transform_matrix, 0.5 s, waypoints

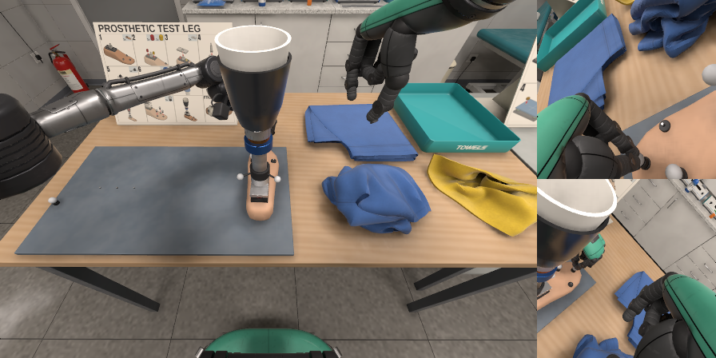R 416 -129 1106, -1 0 -100, 97 26 -1, 24, tips 15 20 124, 15 74 125, 6 44 74, -10 40 66, -22 39 59. L 601 16 870, 2 -1 -100, -16 99 -2, 0, tips 15 -42 125, 18 -52 126, 7 -44 67, -10 -41 60, -22 -41 54. Base. Head 0 42. Camera 145 0 1267, 64 0 -77, 0 -100 0
right matrix: -0.261 0.965 -0.006 0.416 0.965 0.261 -0.002 -0.129 0.000 -0.006 -1.000 1.106; gripper: 0.024; thumb: 0.015 0.020 0.124; index: 0.015 0.074 0.125; middle: 0.006 0.044 0.074; ring: -0.010 0.040 0.066; little: -0.022 0.039 0.059
left matrix: -0.987 -0.161 0.024 0.601 -0.161 0.987 -0.014 0.016 -0.021 -0.017 -1.000 0.870; gripper: 0.000; thumb: 0.015 -0.042 0.125; index: 0.018 -0.052 0.126; middle: 0.007 -0.044 0.067; ring: -0.010 -0.041 0.060; little: -0.022 -0.041 0.054
base: 0.000 0.000 0.000
head: 0.000 0.732

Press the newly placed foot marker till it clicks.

right matrix: -0.262 0.965 -0.007 0.418 0.965 0.262 -0.002 -0.130 0.000 -0.008 -1.000 1.105; gripper: 0.025; thumb: 0.015 0.019 0.124; index: 0.014 0.074 0.126; middle: 0.006 0.043 0.073; ring: -0.010 0.041 0.065; little: -0.021 0.039 0.059
left matrix: -0.986 -0.168 0.019 0.601 -0.168 0.986 -0.011 0.018 -0.017 -0.014 -1.000 0.876; thumb: 0.015 -0.043 0.124; index: 0.016 -0.051 0.125; middle: 0.006 -0.043 0.072; ring: -0.010 -0.040 0.063; little: -0.021 -0.039 0.058
